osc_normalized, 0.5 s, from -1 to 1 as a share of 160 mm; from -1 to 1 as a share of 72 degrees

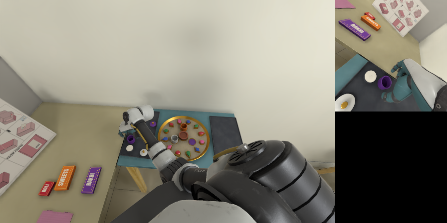R 516 -118 833, 0 0 -100, 64 76 0, 45, tips 15 6 124, 15 87 126, 7 43 75, -10 40 66, -21 39 60. Base. Head -36 50. Camera 54 -48 1547, 52 -37 -77, -58 -81 0

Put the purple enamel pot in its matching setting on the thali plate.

[-0.009, -0.002, -0.015, 0.000, 0.000, 0.000, 0.16, 0.000, 0.034, 0.000, 0.000, -0.025, 0.000, 0.000, 0.000, 0.000, 0.000, 0.000, 0.000, 0.000, 0.000, 0.000, 0.000, 0.000, 0.000, 0.000, 0.000]
